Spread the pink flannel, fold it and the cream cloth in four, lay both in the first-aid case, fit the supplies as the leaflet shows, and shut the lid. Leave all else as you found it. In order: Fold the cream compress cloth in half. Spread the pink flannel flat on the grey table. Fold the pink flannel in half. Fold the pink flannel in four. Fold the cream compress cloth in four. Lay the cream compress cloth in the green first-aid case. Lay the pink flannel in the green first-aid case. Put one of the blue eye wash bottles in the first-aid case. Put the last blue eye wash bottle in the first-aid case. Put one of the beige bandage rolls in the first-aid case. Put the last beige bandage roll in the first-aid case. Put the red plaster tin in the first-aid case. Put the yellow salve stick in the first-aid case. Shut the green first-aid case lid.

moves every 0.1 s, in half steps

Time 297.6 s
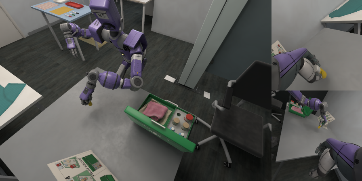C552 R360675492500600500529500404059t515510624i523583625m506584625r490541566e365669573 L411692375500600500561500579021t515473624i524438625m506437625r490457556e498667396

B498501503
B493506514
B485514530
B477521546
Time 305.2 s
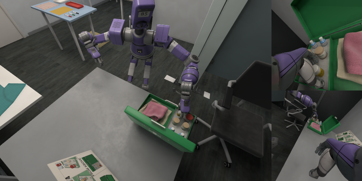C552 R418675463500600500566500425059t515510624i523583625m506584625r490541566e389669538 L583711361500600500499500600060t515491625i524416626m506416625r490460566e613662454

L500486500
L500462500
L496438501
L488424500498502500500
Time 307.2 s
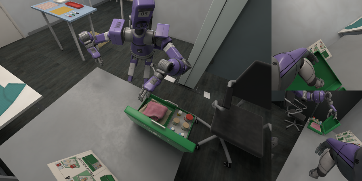C552 R419675463500600500566500425059t515510624i523583625m506584625r490541566e389669538 L512656361475594476558535574060t515491625i524416626m506416625r490460566e587656430

L409450499487524508500
L411450501487524508500
L419456500489522505500
L439466500493516505500
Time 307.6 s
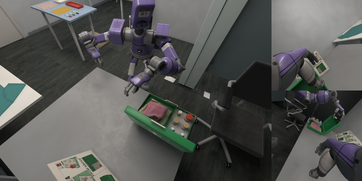C552 R418675463500600500566500425059t515510624i523583625m506584625r490541566e389669538 L490644361465590472569544557060t515491625i524416626m506416625r490460566e574652424

L462478501494510503500
L484492500
hold
L502500500500500502500
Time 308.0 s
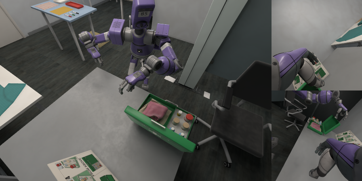C552 R418675463500600500566500425059t515510624i523583625m506584625r490541566e389669538 L485641361463589472571547553060t515491625i524416626m506416625r490460566e570651423

hold
hold
hold
hold
B504499504
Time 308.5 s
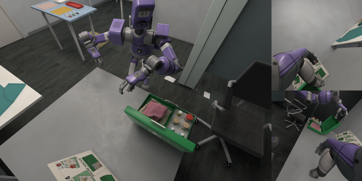C552 R418674463500600500566500425059t515510624i523583625m506584625r490541566e389669538 L485641361462588472570547553060t515491625i524416626m506416625r490460566e570651423

B513498516
B526497533
B540497548
B550497560
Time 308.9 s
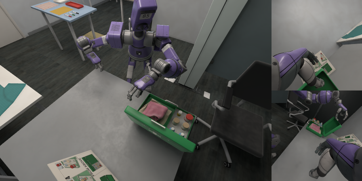C552 R422674441500600499574500433059t515510624i523583625m506584625r490541566e386669517 L499641347466588468564547560060t515491625i524416626m506416625r490460566e576651419

L499504494 B554496566
B555496569
B553496565
B546497557
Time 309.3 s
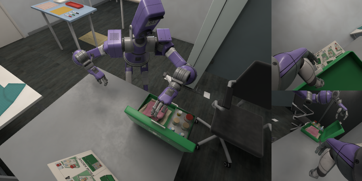C552 R436675402500600500586500449059t515510624i523583625m506584625r490541566e385668470 L530642326472588462551547572060t515491625i524416626m506416625r490460566e591651412

B535498543
B521498527
B507499510
hold
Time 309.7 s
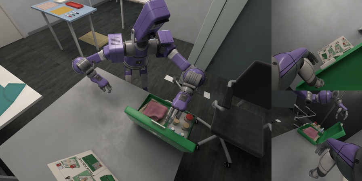C552 R442675390500600500589500455059t515510624i523583625m506584625r490541566e387668449 L541642320475588460546547575060t515491625i524416626m506416625r490460566e598652409

hold
hold
hold
hold
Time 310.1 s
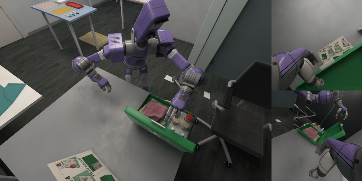C552 R442675391500600500589500454059t515510624i523583625m506584625r490541566e387669450 L541641320475588460546547575060t515491625i524416626m506416625r490460566e598651410

hold
hold
Le485518494
Le474530489
Le468532488
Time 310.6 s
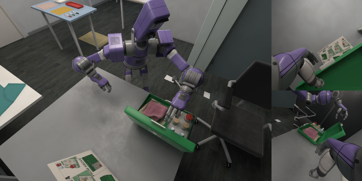C552 R442675391500600500589500454059t515510624i523583625m506584625r490541566e387669450 L541641320475588460546547575060t515491625i524416626m506416625r490460566e595655408

Le466530488
L491512489
L478528472502502498500
L468536454509502493500
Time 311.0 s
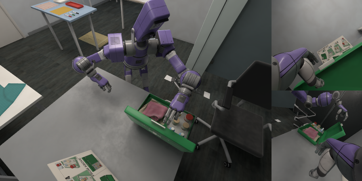C552 R442675391500600500589500454059t515510624i523583625m506584625r490541566e387669450 L539644318475589461547546575060t515491625i524416626m506416625r490460566e589659406

L460536437519502488500
L462534442524500483500
L473536459528500480500
L490534485528498480500
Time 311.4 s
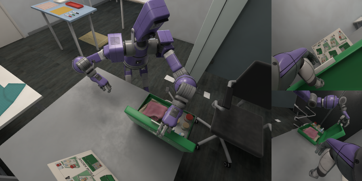C552 R442675391500600500589500454059t515510624i523583625m506584625r490541566e387669450 L532653307485596477552527581060t515491625i524416626m506416625r490460566e575647398

L505528507526498483500
L525508535
L540484561500500500500
L552478578491500507500
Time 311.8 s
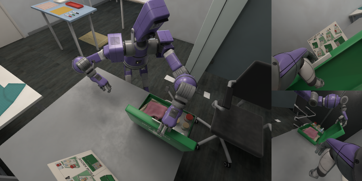C552 R442675391500600500589500454059t515510624i523583625m506584625r490541566e387669450 L535655312493599488553514584061t515491625i524415626m506415625r490460566e578647399

L555480586487500510500
L554488590487500510500
L550496592487500510500
L546506593487500510500
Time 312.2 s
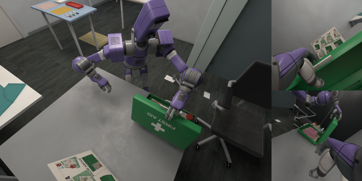C552 R442675391500600500589500454059t515510624i523583625m506584625r490541566e387669450 L548652332486596477551527582061t515491625i524415626m506415625r490460566e597660411

L542514593487502510500
L540526594487502510500
L538536592487502510500
L537544586489500509500
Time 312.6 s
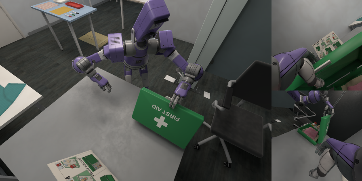C552 R442675391500600500589500454059t515510624i523583625m506584625r490541566e387669450 L555656349480593468550538578061t515491625i524415626m506415625r490460566e610672430

L538554580489500509500
L537562572487502510500
L536566562487502508500e519544631
L533568552487500508500t500498500e501542621
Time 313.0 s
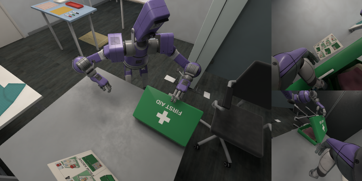C552 R442674391500600500589500454059t515510624i523583625m506584625r490541566e387669450 L564669367474587458547549573061t515492625i524416626m506416625r490460566e618682457

L528570545489500507500e490538610
L525572537489500507500
L520568532491500507500
L515566526491500505500
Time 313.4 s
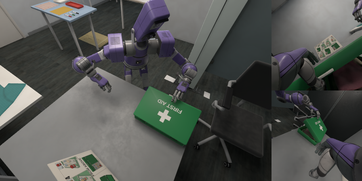C552 R442674391500600500589500454059t515510624i523583625m506584625r490541566e387669450 L569682374469582452544557569061t515492625i524416626m506416625r490460566e614690478

L513562521491500505500
L510558515493500505500t501498500
L507556511495500505500
L505550509495500505500t501497499
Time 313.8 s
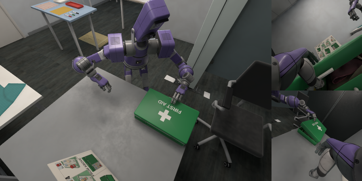C552 R442674391500600500589500454059t515510624i523583625m506584625r490541566e387669450 L571695378466577447542563565061t515492625i524416626m506416625r490460566e607695489

L505548507495500505500
L508534513494500503500
L513518523t500498500
L515504524505500495500
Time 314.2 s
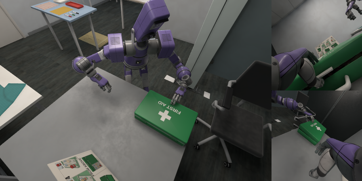C552 R442675391500600500589500454059t515510624i523583625m506584625r490541566e387669450 L573704381464574443540567562059t516489624i524415626m506415625r490460566e602698494

L510494517517500490500t500501501
L505490509524500485500
L505486507530500482500
L505488507528500482500t500501500i500502500m501502500
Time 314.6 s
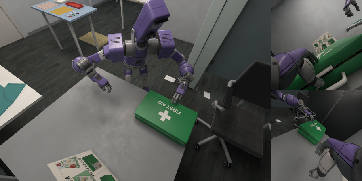C552 R442675391500600500589500454059t515510624i523583625m506584625r490541566e387669450 L575702384472585456546552572061t515490625i524415626m506414625r490460566e612689493

L505492505523500487500
L502502504515500492500m501503500
L502514502
L500524502m500504500
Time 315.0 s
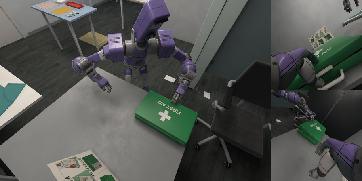C552 R442675391500600500589500454059t515510624i523583625m506584625r490541566e387669450 L576702385478591465549541577062t515491624i524415626m507413625r490460566e616684490

L500530502m499505501
L498528500m499506501
Lm499506501
hold
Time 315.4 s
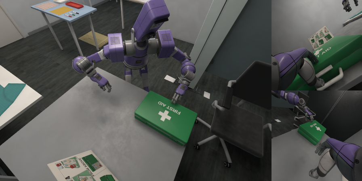C552 R442674391500600499589500454059t515510624i523583625m506584625r490541566e387669450 L576703386477590463548543576061t515491624i524415625m507413625r490460566e615685491

Lm499507501
L500520500i500502500
Lm499508501
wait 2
L502500504m499509501
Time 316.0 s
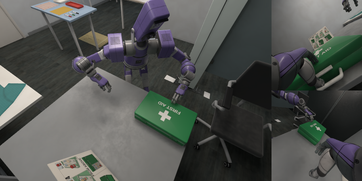C552 R442674391500600499589500454059t515510624i523583625m506584625r490541566e387669450 L576703386477590463548544576061t515491624i524416625m506414625r490460566e615685491

L507478509
L510452513
L510434517i500499500m501499500
L508440515m501495500
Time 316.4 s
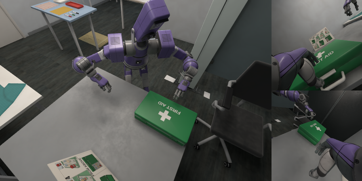C552 R442674391500600500589500454059t515510624i523583625m506584625r490541566e387669450 L578693389478591465549541577057t515491624i524417625m506421626r490460566e618681492

L505456511m501494500
L505476505
hold
hold
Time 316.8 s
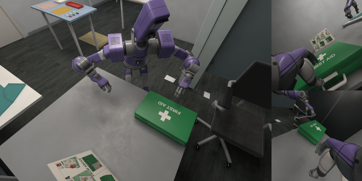C552 R442674391500600500589500454059t515510624i523583625m506584625r490541566e387669450 L579688390478591466549541577060t515491624i524416625m507416626r490460566e620678492

hold
hold
hold
hold
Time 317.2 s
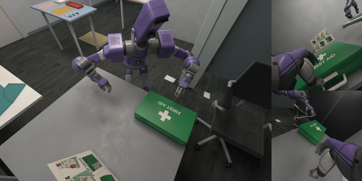C552 R442674391500600500589500454059t515510624i523583625m506584625r490541566e387669450 L579688390478591466549541577060t515491624i524416625m507416626r490460566e620678492

hold
hold
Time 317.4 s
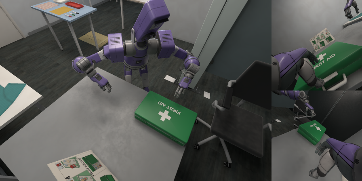C552 R442675391500600500589500454059t515510624i523583625m506584625r490541566e387669450 L579688390478591466549541577060t515491624i524416625m507416626r490460566e620678492

hold
hold
hold
hold
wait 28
done
